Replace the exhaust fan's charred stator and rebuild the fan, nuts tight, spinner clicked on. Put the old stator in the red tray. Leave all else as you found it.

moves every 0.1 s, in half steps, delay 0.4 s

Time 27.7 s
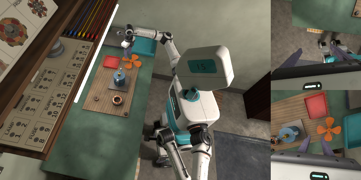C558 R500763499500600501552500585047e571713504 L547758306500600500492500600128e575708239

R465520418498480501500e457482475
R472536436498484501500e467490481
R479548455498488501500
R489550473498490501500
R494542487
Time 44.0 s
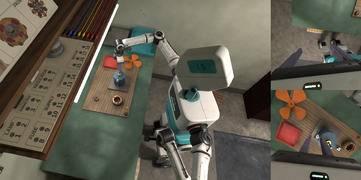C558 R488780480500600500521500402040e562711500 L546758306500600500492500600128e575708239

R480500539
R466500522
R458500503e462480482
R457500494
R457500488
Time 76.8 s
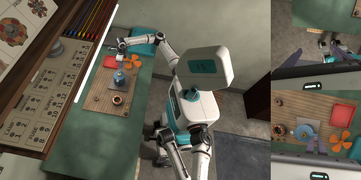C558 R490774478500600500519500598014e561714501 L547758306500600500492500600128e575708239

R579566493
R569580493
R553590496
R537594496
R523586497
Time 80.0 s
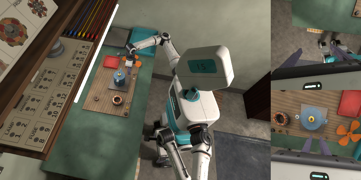C558 R503774465500600500519500598032e565714502 L547758306500600500492500600128e575708239

R454510465
R466528473
R476544483
R484546490
R493538495
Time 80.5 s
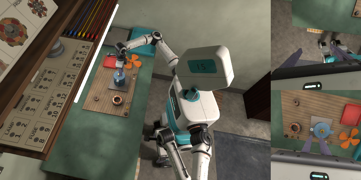C558 R487766452501600500519500598032e548708492 L547758306500600500492500600128e575708239

R499524498
R500510500
R500502500
R500502500
hold
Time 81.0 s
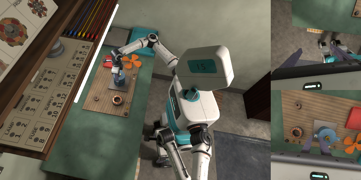C558 R482776449501600500519500598032e545710490 L547758306500600500492500600128e575708239

hold
hold
R500512500
R500522500
R500524500
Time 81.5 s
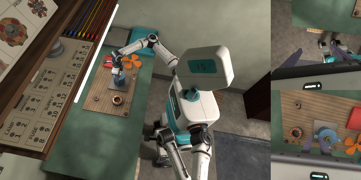C558 R482777449500600500519500598032e545711490 L547758306500600500492500600128e575708239

R500520500
R500512500
hold
hold
R500500500
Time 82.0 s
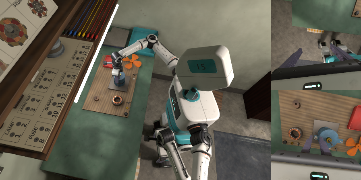C558 R482781449500600500519500598032e545712490 L547758306500600500492500600128e575708239

hold
hold
hold
R500502500500500500468
hold
R500500500
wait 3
R500494500e503490500
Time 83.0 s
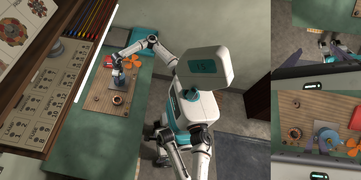C558 R482782449500600500519500598014e545713490 L547758306500600500492500600128e575708239

R500484500
R500472500
R500462500
R503462497
R508468494
R516482487
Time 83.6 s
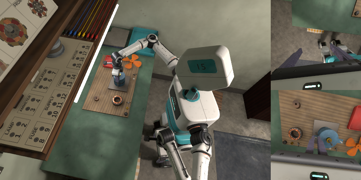C558 R482779449500600500519500598014e545711490 L547758306500600500492500600128e575708239

R524498478
R535520470
R544540462
R550556457
R553566455
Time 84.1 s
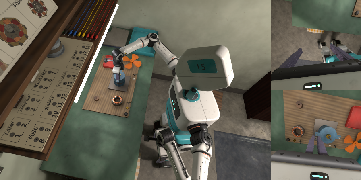C558 R486772446500600500519500598014e546709491 L547758306500600500492500600128e575708239

R550572457e500516503
R549576458e494518499
R544578462e491522495
R536580468e489524496
R525572477e488524494
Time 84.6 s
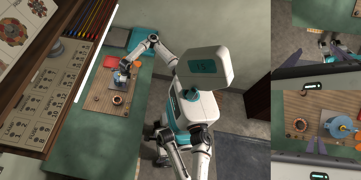C558 R499788435500600501519499598014e547713492 L547758306500600500492500600128e575708239

R514560489e491516495
R507546497e496514498
R500528497e497512500
R499514498
hold
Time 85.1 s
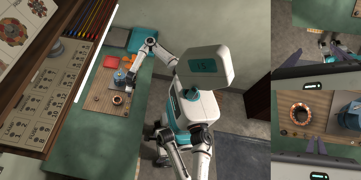C558 R508808427500600500519500598014e543719490 L547758306500600500492500600128e575707239

hold
hold
hold
R500500500500500500530
hold
hold
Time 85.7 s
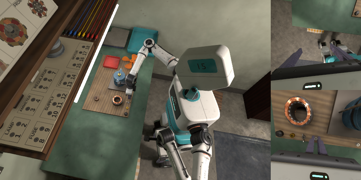C558 R508812427500600500519500598014e543721489 L547758306500600500492500600128e575707239

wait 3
R500498500
R501482502
R500460503
R497438505
R493418511
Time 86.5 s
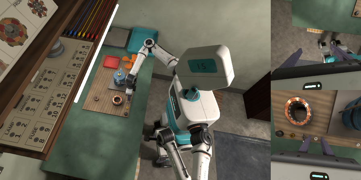C558 R508812427500600500519500598044e543721489 L547758306500600500492500600128e575707239

R486406521
R481402531
R476402540
R472406545e521468507
R469412551
